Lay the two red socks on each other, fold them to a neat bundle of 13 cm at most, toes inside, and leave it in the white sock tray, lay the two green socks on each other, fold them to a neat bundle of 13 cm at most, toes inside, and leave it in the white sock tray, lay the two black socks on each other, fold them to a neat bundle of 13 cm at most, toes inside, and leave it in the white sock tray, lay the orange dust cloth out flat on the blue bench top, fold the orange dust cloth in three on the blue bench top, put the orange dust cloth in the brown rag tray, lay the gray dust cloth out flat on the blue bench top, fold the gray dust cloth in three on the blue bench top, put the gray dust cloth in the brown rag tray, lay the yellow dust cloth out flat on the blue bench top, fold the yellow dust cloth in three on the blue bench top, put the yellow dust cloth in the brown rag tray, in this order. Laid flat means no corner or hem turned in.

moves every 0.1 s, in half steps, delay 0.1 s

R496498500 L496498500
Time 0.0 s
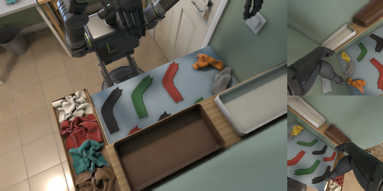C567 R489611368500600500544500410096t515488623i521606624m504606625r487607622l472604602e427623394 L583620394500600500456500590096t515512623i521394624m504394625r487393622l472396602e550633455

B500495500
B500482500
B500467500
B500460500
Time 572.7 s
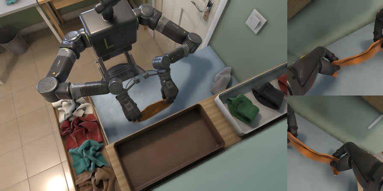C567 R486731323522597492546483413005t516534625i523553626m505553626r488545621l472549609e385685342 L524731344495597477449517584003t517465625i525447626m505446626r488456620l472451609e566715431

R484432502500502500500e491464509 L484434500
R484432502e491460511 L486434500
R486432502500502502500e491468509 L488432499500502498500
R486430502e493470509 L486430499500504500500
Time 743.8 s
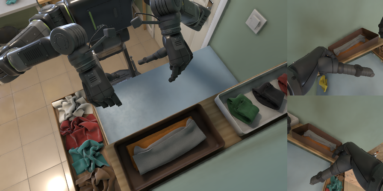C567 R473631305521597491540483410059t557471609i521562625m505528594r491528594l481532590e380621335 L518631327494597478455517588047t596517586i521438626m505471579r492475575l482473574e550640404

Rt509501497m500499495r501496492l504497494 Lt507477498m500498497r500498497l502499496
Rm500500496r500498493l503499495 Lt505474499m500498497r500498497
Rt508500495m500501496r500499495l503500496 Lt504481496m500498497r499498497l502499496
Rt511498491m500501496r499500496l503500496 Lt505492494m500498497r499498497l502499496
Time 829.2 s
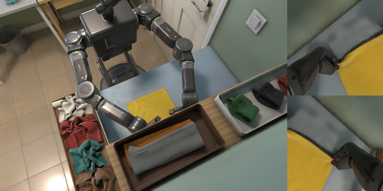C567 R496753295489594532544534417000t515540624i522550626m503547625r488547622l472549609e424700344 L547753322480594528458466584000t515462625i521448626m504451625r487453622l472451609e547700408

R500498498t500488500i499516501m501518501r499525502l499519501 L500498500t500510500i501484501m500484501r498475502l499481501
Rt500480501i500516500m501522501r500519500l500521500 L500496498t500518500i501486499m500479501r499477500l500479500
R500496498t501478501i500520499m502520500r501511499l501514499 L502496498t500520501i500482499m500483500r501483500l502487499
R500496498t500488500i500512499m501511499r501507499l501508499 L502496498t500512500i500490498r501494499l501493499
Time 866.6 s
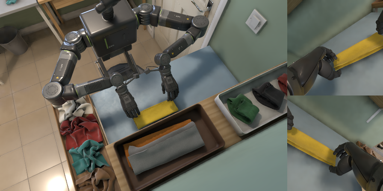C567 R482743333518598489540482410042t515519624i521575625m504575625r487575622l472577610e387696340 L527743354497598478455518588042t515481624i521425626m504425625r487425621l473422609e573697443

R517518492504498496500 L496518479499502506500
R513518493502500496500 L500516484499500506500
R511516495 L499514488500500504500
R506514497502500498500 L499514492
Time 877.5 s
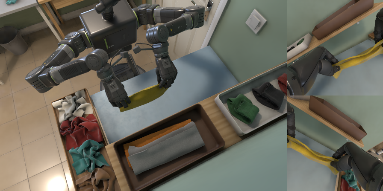C567 R475679324521597491541483410004t515534625i521553626m504554625r488546621l472549609e382668347 L514679343494597477454517587003t516468625i523451625m503449625r488455620l472451609e557664430

R496482502 L498482504
hold
hold
hold
hold
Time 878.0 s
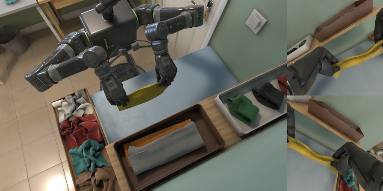C567 R475677324521597491541483410004t515534625i521553626m504554625r488546621l472549609e382667347 L514677343494597477455517587003t516468625i523451625m503449625r488455620l472451609e557663430

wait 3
R500494504 L500494504
R500484504e500488504 L500484504e499502494
R497470506e501478506 L499470506e495500489
R497458506498500500500e501472506 L499460506e493494487
R497452506e503466506 L497452506e491482491
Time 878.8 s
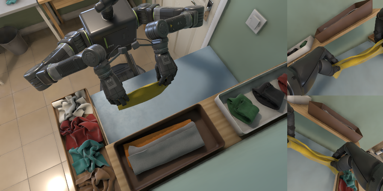C567 R475673325521597491541483410004t515534625i521553626m504554625r488546621l472549609e382663348 L514673343494597477454517587003t516468625i523451625m503449625r488455620l472451609e556663428

R500442504e503454510 L498442504498500500500e487472493
R500444502e505454511 L500442504e487470495
R500452502e503460508 L500452502e488472495
R500454500e501460508 L502454500e488470497
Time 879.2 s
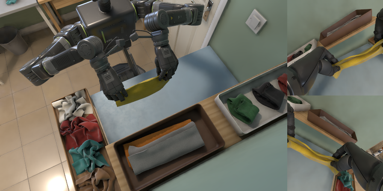C567 R475663325522597490541482411004t515534625i521553626m504554625r488546621l472549609e383656350 L514663344494597477454518587003t516467625i523451625m503449625r488455620l472451609e554658428

R500456500e501460508 L502458500e490470499
R500460502e499462506 L500460502e492470499
R500456502e499460506 L500456504e490468499
R500456502e499458506 L500456504e492466499
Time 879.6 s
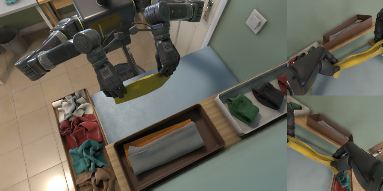C567 R475654325521597491541482411004t515534625i521553626m504554625r488546621l472549609e383646352 L514654344494597477454518587003t516467625i523451625m503449625r488455620l472451609e552650427

R500450502e501454508 L500452502e490464497
R500456502e501458506 L500456500e490468497
R500458502e502460504 L502458500e490468497
R500458502e502460504 L502458502e492468497
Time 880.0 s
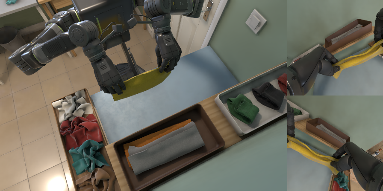C567 R475645325521597490541482410004t515534625i521553626m504554625r488546621l472549609e383638353 L514645344494597477454518587003t516467625i523451625m503449625r488455620l472451609e550644427

R502458502e502460504 L502460502e492470497
R500462502e502464502 L500464502e492472495
R500460502e502464502 L500460502500500500500e493472493
R500458502e502462502 L500458502e491470493
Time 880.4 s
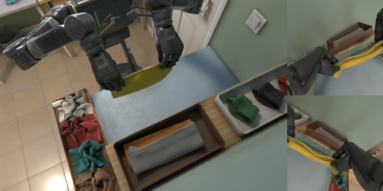C567 R475638324521597491541482411004t515534625i521553626m504554625r488546621l472549609e383630354 L514638343494597477454518587003t516467625i523451625m503449625r488455620l472451609e549638426

R500460500e502464502 L500458502e493472493
R500464500502500500500e502466500 L502462502e493476491
R500462502e502464498 L502464502e493478489
R500468502e498466498 L500468502e495482489
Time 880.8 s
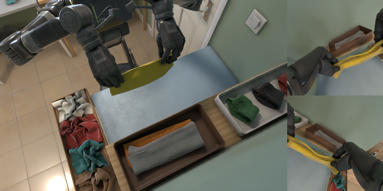C567 R475630324521597491541483410004t515534625i521553626m504554625r488546621l472549609e384623354 L514630343494597477454518587003t516467625i523451625m503449625r488455620l472451609e548633425

R500478502e498478498 L500478504e493492489
L500490504e493504489
L500496504502500500500
hold
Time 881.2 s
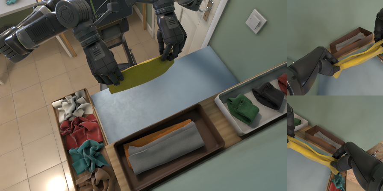C567 R475627324521597491541483410004t515534625i521553626m504554625r488546621l472549609e383620354 L514627343494597477454518587003t516467625i523451625m503449625r488455620l472451609e547632424

L500496504500500500500
hold
hold
hold
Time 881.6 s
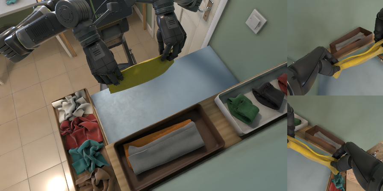C567 R475627324521597491541483410004t515534625i521553626m504554625r488546621l472549609e383620354 L514627343494597478454517587003t516467625i523451625m503449625r488455620l472451609e547633423

B505498500
B517493500
L500498498 B529488500
B536485500
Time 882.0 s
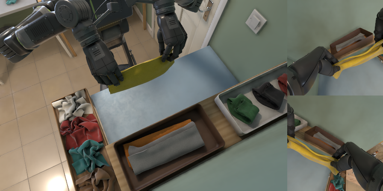C567 R475626322521597490541482411004t515534625i521553626m504554625r488546621l472549609e384620351 L515626341494597477454518587003t516467625i523451625m503449625r488455620l472451609e547633420

B536485500
B528488500
B514494500
hold
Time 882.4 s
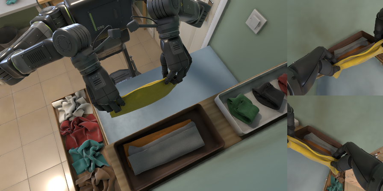C567 R477629300521597493541484410004t515534625i521553626m504554625r488546621l472549609e385620334 L516628319494598479454516587003t516467625i523451625m503449625r488455620l472451609e548633403

hold
hold
hold
hold
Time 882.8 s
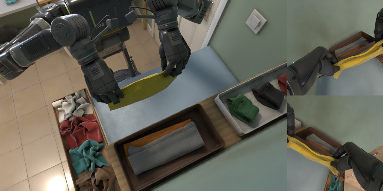C567 R476626307521597491541482411004t515534625i521553626m504554625r488546621l472549609e385620335 L516626326494597477454518587003t516467625i523451625m503449625r488455620l472451609e548632404

hold
hold
hold
hold
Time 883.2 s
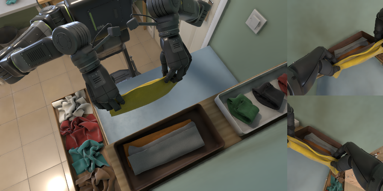C567 R477628303521597492541483410004t515534625i521553626m504554625r488546621l472549609e385620334 L516627322494597478454517587003t516467625i523451625m503449625r488455620l472451609e548633403

hold
hold
hold
hold
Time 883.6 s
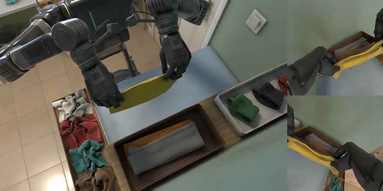C567 R477627305521597491541483410004t515534625i521553626m504554625r488546621l472549609e385620335 L516627324494597477454517587003t516467625i523451625m503449625r488455620l472451609e548632404

hold
hold
hold
hold
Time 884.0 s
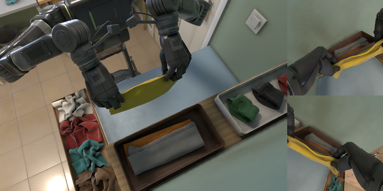C567 R477627304521597491541483410004t515534625i521553626m504554625r488546621l472549609e385620335 L516627324494597478454517587003t516467625i523451625m503449625r488455620l472451609e548633404

hold
R505498488498500500500 L507498487498500500500
R513496473496502498500 L513496471496500500500
R521496456496502496500 L521496454494500499500
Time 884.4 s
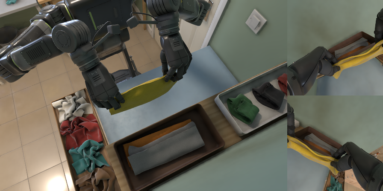C567 R477627303522597491541482410004t515534625i521553626m504554625r488546621l472549609e385620334 L517627322494597477454518587003t516467625i523451625m503449625r488455620l472451609e548633403

R526496446494502495500 L526496446492502499500
R528496443492504495500 L528496441492502497500
R526496444492504495500 L528496443492500497500
R526496446493504493500 L528496445490498497500
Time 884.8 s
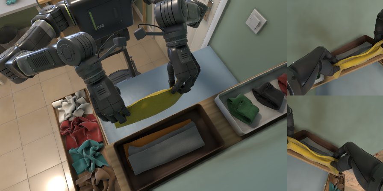C567 R483626292524596487538478410004t515534625i521553626m504554625r488546621l472549609e390620334 L522626310494596473455522587003t516467625i523450625m503449625r488455620l472451609e545632401

R524496448493502493500 L526496446490500499500
R525496450493502493500 L526496448490500499500
R525498452492502495500 L525498452490498499500
R525502452492502495500 L527502453488498497500
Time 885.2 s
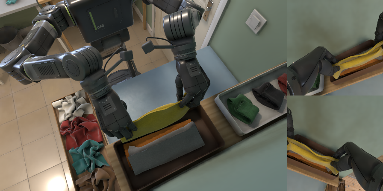C567 R488626281528594483536473411004t515534625i521553626m504554626r488546621l472549609e396621333 L527626299495595468455527585003t516467625i523450626m503449625r488455620l472451609e541632398

R525506452491502493500 L527506453488498497500
R525512452491504493500 L527510455488498499500i496519491
R525514456491504493500 L525514456488498499500
R520518460493502493500 L523518458490498499500
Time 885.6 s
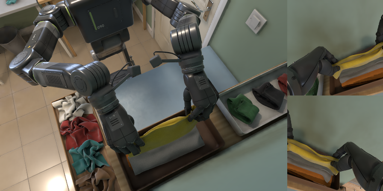C567 R493628270531592477533467412004t515535625i521553626m504555626r488546621l472549609e402623333 L532628289497592461454533583003t516467625i522450626m503448625r488455620l472451609e537632395

R520520464493502493500 L520520464490498499500
R515522471 L515522473492498499500t503466485
R512522481496500498500 L512522481
R507524487496500498500 L509524487496500498500
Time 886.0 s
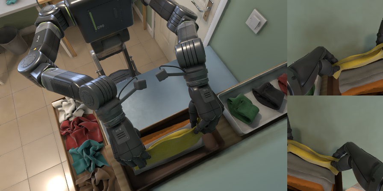C567 R497633262534590474531463413004t515535625i521553626m504555626r488546621l472549609e408627333 L537633280498590456453538580002t516466625i522449626m503448625r488455620l472451609e533635392

R505526488 L505528488496500500500
R505530490496502498500 L505532492e502512498
R505532492 L505530492498498500500
R504530496 L504528498
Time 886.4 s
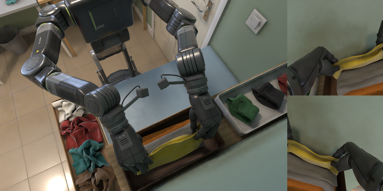C567 R498639259535589472530460413004t515535625i521553626m504555626r488546621l472549609e408630332 L538639278498589455453539579002t516466625i522449626m503448625r488455620l472451609e534637392

R500526500i498480491 L502526500498500500500
R498524504 L499524506
R497520508502500500500 L497520508502500500500
R497518510502498502500 L497518510
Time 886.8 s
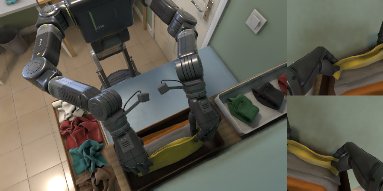C567 R498645259535589472530461413004t514535625i520554626m504555626r488546621l472549609e407633332 L538645278498589455453539579002t516466625i522449626m503448625r488455620l472451609e535641393

R495516512504498502500 L497516512504502500500
R495516512504498502500 L497516514506502501500
R495514513504500504500 L495514513506502501500
R495512513506500505500 L495514513506502501500
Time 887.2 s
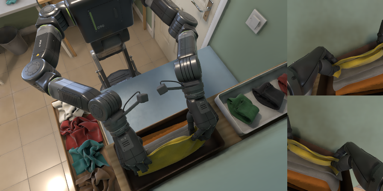C567 R498648261534590474532463413004t514535625i520554626m504555626r488546621l472549609e406634331 L537648279498591458454537581002t516466625i522449626m503448625r488455620l472451609e536642393

R495510513506498505500 L495512513508502503500
R495510513507498507500 L495510513508502503500
R492510515507498507500 L492510515510502501500
R492508515507498507500 L492510515510502501500
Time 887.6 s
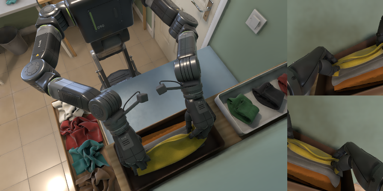C567 R496651263530593479534469411004t514535625i520553626m504555626r488546621l472549609e405634331 L536651282496593463455531583002t516466625i522449626m503448625r488455620l472451609e537643393

R494508515507498507500 L494508515510502501500
R495506513507498507500 L494506515510502501500
R494506515507498507500 L495506513510502501500
R495506513508498505500 L495506513508502501500
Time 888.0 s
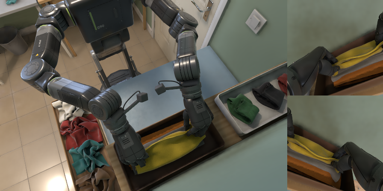C567 R495653266527595483536474411004t515535625i520553626m504554626r488546621l472549609e405634331 L535653284495595469455526586002t516466625i522449626m503448625r488455620l472451609e537643393

R495506513506498505500 L493506513508500501500
R495504510506500505500 L495504512506500503500
R497502508504500504500 L497502508504500502500
R497500506 L499500506
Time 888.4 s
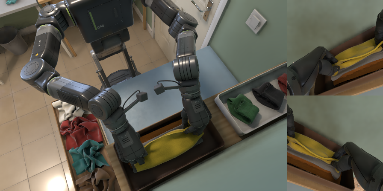C567 R494654268524596488538479410004t515535625i520553626m504554626r488546621l472549609e405633331 L534654286494596473455521587002t516466625i522449626m503448625r488455620l472451609e536643393

L500500504502500500500
hold
R500500504 L500498504
hold
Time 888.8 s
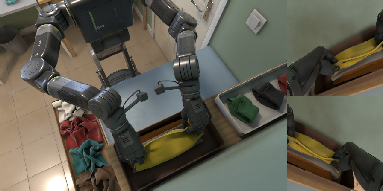C567 R494654268523596488538479410004t515535625i520553626m504554626r488546621l472549609e405633331 L534654286494596474455520587002t516466625i522449626m503448625r488455620l472451609e536643393

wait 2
Rt504529488i499483493m500493496r500501500l500502500 Lt502470488i498517493m501506497r500499500l500498500
R498498504t502514494i501496497m500501498r500507500l499507501 L499498506502500500500t501485494i499503498m501497499r499489502l499493501
R497498506502500502500t501496499i502507499m500511500r499518501l499517501 L497498508t500502498i500488499m501487500r499484502l499482501
R495496506504500502500t502490500i504515500m501511500r499522502l500519500 L497496508504502500500t500508500i502484500m501489500r500483502l500481500
R499496508504500502500t500488500i502514499m500512500r500518501 L497496506t500511500i501484499m501486500r501490500
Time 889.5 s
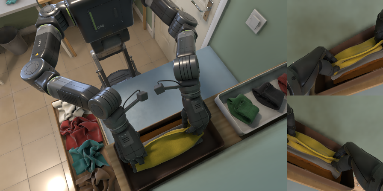C567 R494655268523597489538481410010t515534624i520558626m504561625r487557621l471560610e405633331 L533654287494597475455519587009t515466624i521443626m504441625r487444622l471440610e536642393

R499494508504498502500i502512499m500508500r501512499 L497494506504502500500m500489500r501492500l501493499
R499494508t500497500i501505499m500503500r501503499l501503500 L497494508504500500500t500503500i500497500m500491500r500493500
R497492506502500502500i500499500r500499500 L497492508504500500500m500497501
R497492508504500502500 L497492508504500502500m500502501
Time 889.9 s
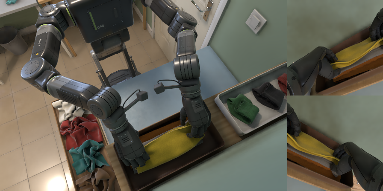C567 R494654269521597491539483410031t515524624i522571625m504569625r488571621l472571609e406632332 L533654287493597478456517588031t515476624i521430625m504428625r488433622l472429609e535641393

R497490508t500501500 L497490508
R497490508504498502500 L499490508504500502500m500503500
R499488508504498502500 L497490508504502502500
R499486508504500502500 L497488508504502502500
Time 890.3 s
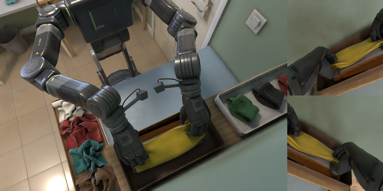C567 R493653270520598494540486409029t515525624i521569625m504569625r488569622l473571610e407631332 L533653288492598481456514589029t515475624i521431625m504431626r487431622l472429609e534639392

R497486508504500502500 L497486508504500500500
R497486508 L497484508504500500500
R497484508504500500500 L497484508
R497482508 L497484508502500502500
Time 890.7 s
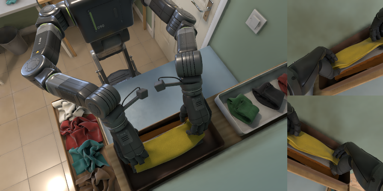C567 R493651271518598496540489409029t515525624i521569625m504569625r488569622l473571610e407630332 L532651289491598483456511589029t515475624i521431625m504431625r487431622l472429609e533637392

R497480506502500500500 L497482508502500502500
R497480506502498502500 L497478508
R497478508 L499476508502500500500
R497476510 L497476510
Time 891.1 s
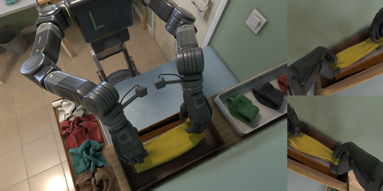C567 R492647272518598498541491409029t515525624i521569625m504569625r488569622l473571610e409627333 L532647290490598485457509590029t515475624i521431625m504431625r487431622l472429609e532634391

R497474510 L497474510
R497472510 L495472510
R497470512 L497472512
R497470512 L497472512498500500500
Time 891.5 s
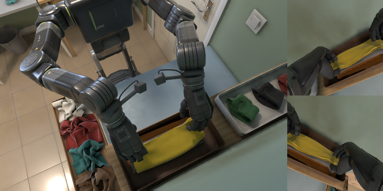C567 R492642273518598498541491409029t515525624i521569625m504569625r488569622l473571610e409625334 L531642291490598485456509590029t515475624i521431625m504431625r487431622l472429609e531631391

R497472512498502500500 L497472512
R497476510 L497476510
R497480508498500498500 L497482508498500500500
L497488506
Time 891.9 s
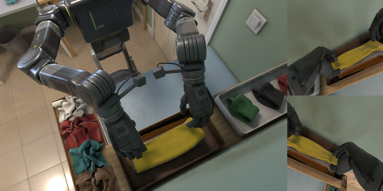C567 R491638274518598497540490409029t515525624i521569625m504569625r488569622l473571610e409623334 L530638292490598484456510589029t515475624i521431625m504431625r487431622l472429609e531630392

hold
hold
hold
R500498504
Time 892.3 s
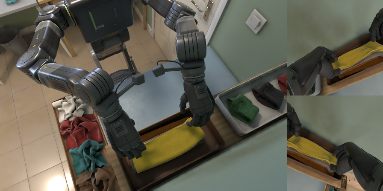C567 R491637274519598497540490409029t515525624i521569625m504569625r488569622l473571610e408623334 L530637293490598484456510589029t515475624i521431625m504431625r487431622l472429609e531629392

hold
hold
R499498506
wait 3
R489494513498500500500t500493500i500507500m500507500r500507500l500507500 L498494520t500505500i500495500m500494500r500494500l500494500
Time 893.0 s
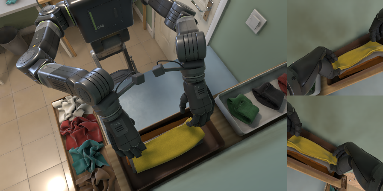C567 R491637275519598497540490409029t515525624i521569625m504569625r488569622l473571610e408623334 L530637293490598484456510589029t515475624i521431625m504431625r487431622l472429609e531629392

R477488526t500488500i500512500m500512500r500511500l500511500 L494490538498498498500t500511500i500489500m500489500r500490500l500488500
R463482540496498500500t500483500i500517500m500515500r500512500l500517500 L492486557t500516500i500484500m500486500r500485500l500484500e550516525
R456480550t500482500i500518500m500517500r500515501l500514499 L489484569496498498500t500518500i500482500m500484500r500483500l501487500e557516534
R450484553496498498500t500485500i500514500m500515500r500516500l500510498 L490484575496498500500t500516500i500484500m500484500r500485500l501489498
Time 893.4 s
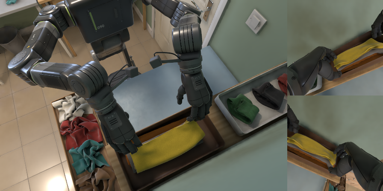C567 R486635280519598495541488410056t515512624i521583625m504582625r488580622l472587610e402623333 L529635300491598483456512589053t515487625i521418626m504419626r487419622l472415609e537632395

R452488553l500507497 L492488576498498500500r500489499
R452492551498498498500m500504500 L494494574500498500500l500495498
R454496551 L494496572500498500500
R452498551498498500500 L496498574498498500500
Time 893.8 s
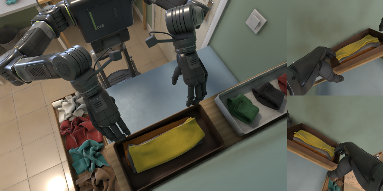C567 R476633290521598493541485410079t515500624i522594625m504594625r488594622l473593608e388623333 L527633314493598480454515588080t515500624i521406626m504406626r487405621l473408608e548635402

R452498553 L498498576l499497499
R454498553 L500498576
R456498556500498500500 L502500577500498500500
R456500554 L502498575
